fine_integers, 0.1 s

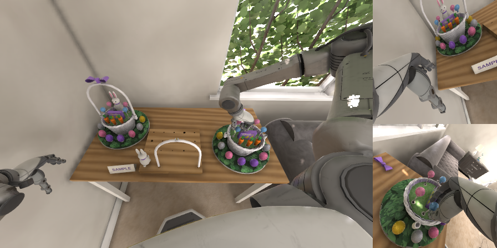R 452 -410 200, 2 2 -100, -34 -94 -3, 23, tips 15 29 134, 26 68 135, 7 69 136, -10 44 66. L 465 441 185, 0 0 -100, -100 0 0, 104, tips 9 10 133, 25 -112 135, 6 -113 135, -11 -113 131. Base. Head -17 49. Camera 129 -22 720, 63 -19 -75, -29 -96 0
45230,-40993,20023,-30683,5402,-265,2308,1503,2913,13423,2574,6765,13537,712,6917,13553,-1042,4386,6626,46496,44140,18459,-22207,22176,-11,10370,877,991,13309,2490,-11246,13485,650,-11258,13531,-1138,-11317,13131,0,0,0,-2984,8512

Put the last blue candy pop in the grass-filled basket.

45232,-41001,19986,-30682,5401,-269,2460,1513,2862,13403,2577,6884,13540,709,7024,13553,-1044,4387,6618,46480,44118,18477,-22209,22179,-21,10370,877,989,13310,2491,-11247,13484,650,-11255,13531,-1138,-11317,13131,-6,9,3,-2957,8514
